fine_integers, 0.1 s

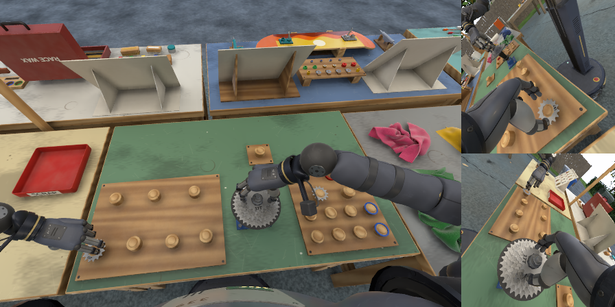R 352 -101 158, -2 1 -100, 22 97 1, 59, tips 15 10 124, 24 83 126, 6 84 125, -10 40 66, -21 39 59. L 276 402 68, 0 -4 -100, 16 99 -4, 51, tips 15 -14 124, 24 -80 126, 7 -80 125, -9 -40 66, -21 -39 59. Base. Head -5 55. Camera 122 -6 719, 57 -5 -82, -8 -100 0
35202,-10119,15821,-3487,-30988,-164,5865,1514,984,12448,2357,8343,12562,596,8354,12535,-956,4023,6560,-2131,3866,5929,27639,40237,6773,2486,31310,-555,5074,1539,-1414,12392,2352,-7990,12560,660,-7985,12531,-947,-4009,6616,-2110,-3933,5921,0,0,0,-791,9602

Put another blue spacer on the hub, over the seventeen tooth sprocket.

35207,-10118,16066,-3488,-30988,-162,5916,1530,1003,12445,2354,8364,12563,593,8373,12537,-960,4075,6525,-2110,3869,5936,27659,40250,6753,2486,31310,-556,5071,1532,-1409,12389,2352,-7961,12492,659,-7952,12465,-948,-4010,6601,-2172,-3907,5921,-1,0,-4,-784,9599
